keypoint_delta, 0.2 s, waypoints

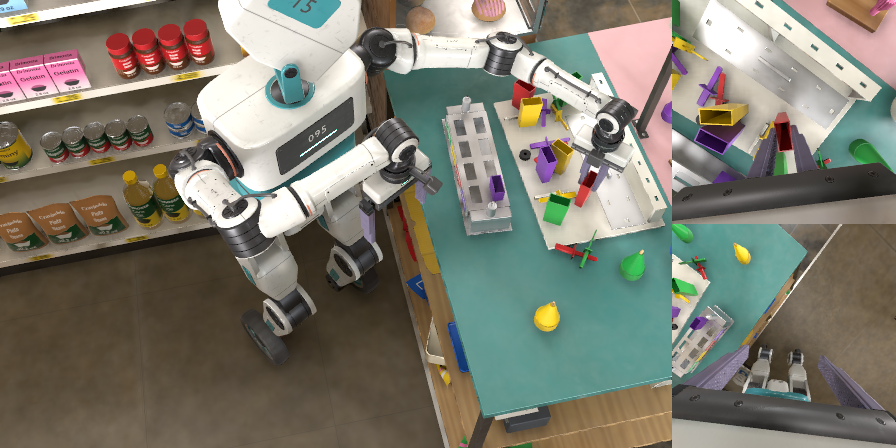R 42 1361 808, 0 100 0, -76 0 -64, 128. L 528 1635 1052, 0 100 0, 80 -1 -60, 25. Base. Camera 1728, -5 86 50, 100 6 0

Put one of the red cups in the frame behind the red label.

R500500501 L500471500495501503502500497 B500500500
